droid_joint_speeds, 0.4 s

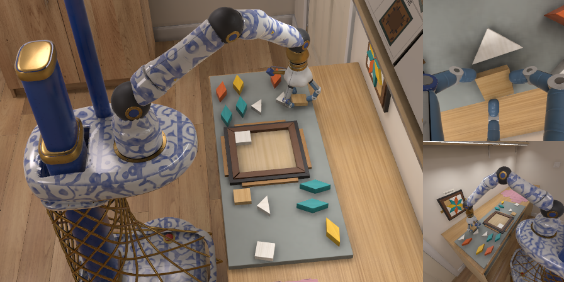R joints -10 52 20 82 -20 46 -8, 575 223 836, 5 4 -100, 72 70 6, 52, tips 0 -36 139, 29 16 136, -29 17 137. Torso joints 529. Base. Camera 283 -1316 2230, 0 70 -71, 100 -6 -7

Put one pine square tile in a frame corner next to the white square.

[0.24, -0.34, 0.05, 0.43, 0.04, -0.09, -0.12, 0.74, 0.000, 0.000, 0.000, 0.001, 0.000, 0.002, 0.000, 0.000, 0.000, -0.001, 0.000, 0.000, 0.000]
